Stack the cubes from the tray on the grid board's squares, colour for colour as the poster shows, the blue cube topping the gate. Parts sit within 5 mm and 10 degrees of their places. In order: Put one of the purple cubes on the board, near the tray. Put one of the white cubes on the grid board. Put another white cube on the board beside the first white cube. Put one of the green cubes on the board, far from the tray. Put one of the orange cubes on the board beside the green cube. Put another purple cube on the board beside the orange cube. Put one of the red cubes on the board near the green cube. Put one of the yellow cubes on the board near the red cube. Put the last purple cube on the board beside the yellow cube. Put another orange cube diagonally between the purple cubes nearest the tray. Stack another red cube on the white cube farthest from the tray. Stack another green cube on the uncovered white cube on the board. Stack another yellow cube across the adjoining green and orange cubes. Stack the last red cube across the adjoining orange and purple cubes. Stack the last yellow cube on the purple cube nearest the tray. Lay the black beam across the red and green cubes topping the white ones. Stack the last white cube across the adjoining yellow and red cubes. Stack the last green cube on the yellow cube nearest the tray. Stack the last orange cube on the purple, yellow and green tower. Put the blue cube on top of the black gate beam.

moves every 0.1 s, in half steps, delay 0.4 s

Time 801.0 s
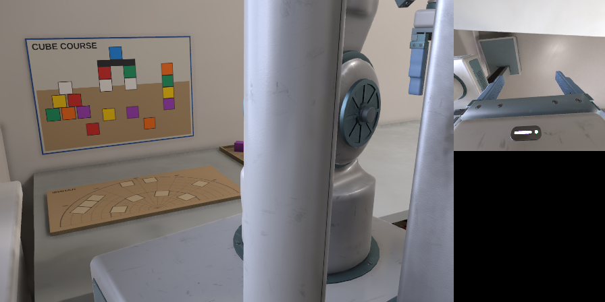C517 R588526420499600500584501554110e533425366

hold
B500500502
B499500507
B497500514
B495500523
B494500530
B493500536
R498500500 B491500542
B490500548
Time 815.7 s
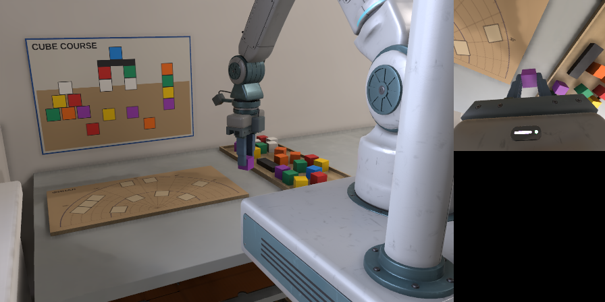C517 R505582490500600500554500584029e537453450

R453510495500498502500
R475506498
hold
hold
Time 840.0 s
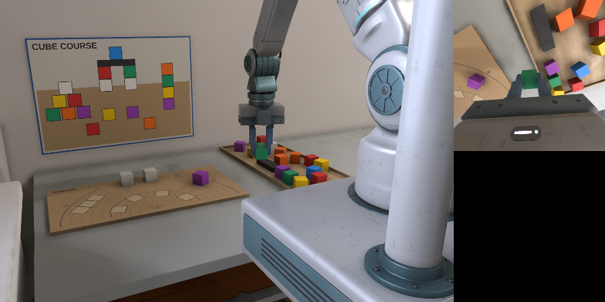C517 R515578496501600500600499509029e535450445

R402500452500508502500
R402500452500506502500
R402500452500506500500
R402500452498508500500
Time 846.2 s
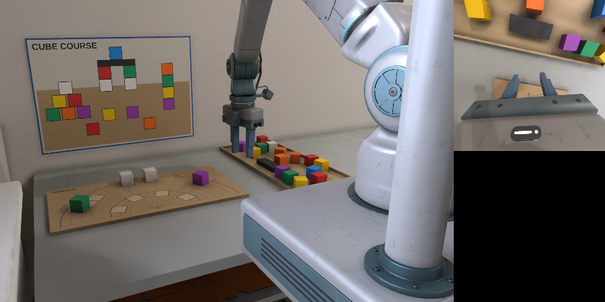C517 R514582511500600500564500423044e526460451

R554508532500512500500
R531506519502508500500
R513502508
hold
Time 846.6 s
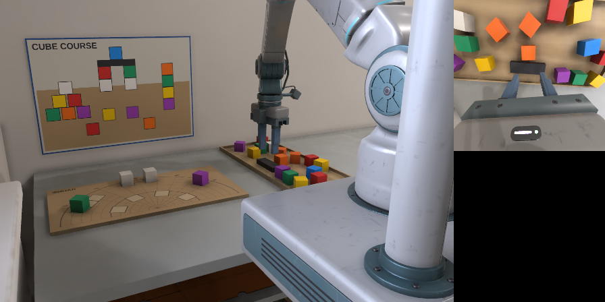C517 R532583523500600500553500415044e534465458

hold
R500516500
R500532500
R500538500
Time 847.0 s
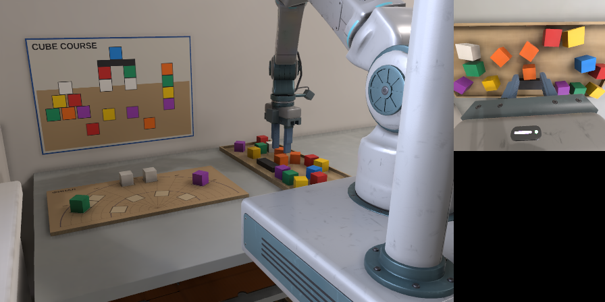C517 R538584526500600500549500413044e536466460

R500532500500502500500
R500524500
R500516500500500500500
hold
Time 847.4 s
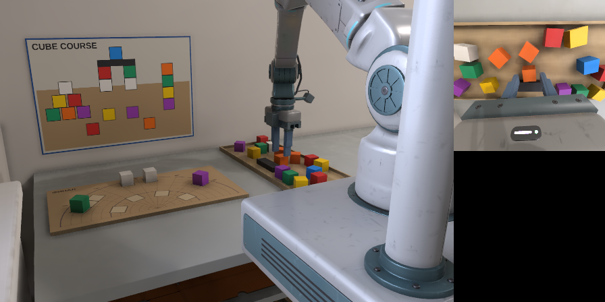C517 R538589526500600500549500413044e536469462

hold
R500500500
hold
R500500500500500500460
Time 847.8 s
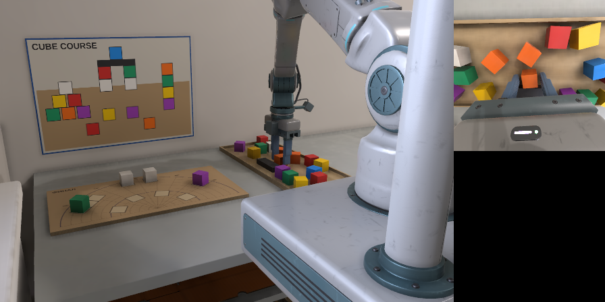C517 R538593526500600500549500413044e535472463

R500500500500500500460
R500500500500500500471
hold
R500496500
R500478500
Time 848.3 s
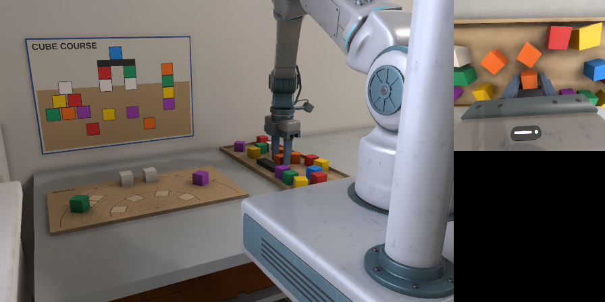C517 R538593526500600500549500413029e535472463

R498456498
R486438490500496500500
R469434481500490500500
R440452465500484500500
R416478452498482500500
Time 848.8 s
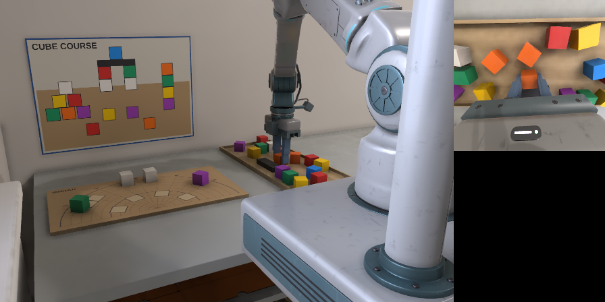C517 R538590526500600500549500413029e535469462

R405494448498480500500
R405500448500480500500
R407500446500480500500
R406502444500480500500
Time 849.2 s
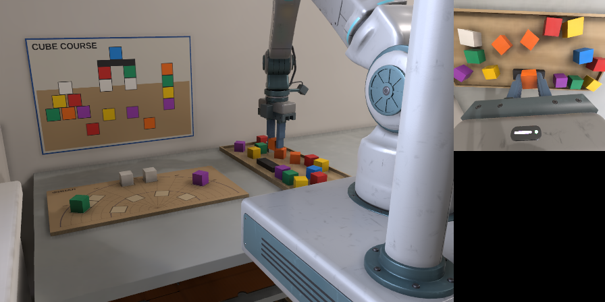C517 R528579521500600500556500417029e531461454

R407502446500480500500
R407502448500480500500
R405500446500480500500
R405502446500480500500
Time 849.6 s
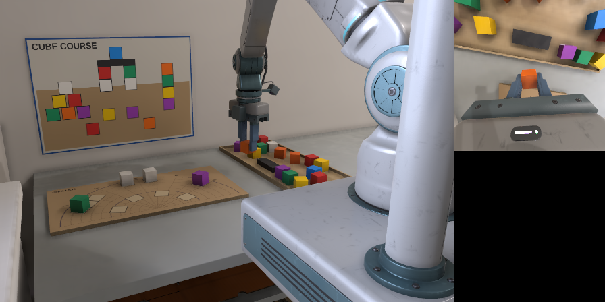C517 R508579509500600500568500426029e522458446

R407502446500480500500
R407502446500480500500
R407500446500480500500
R407500446498480502500
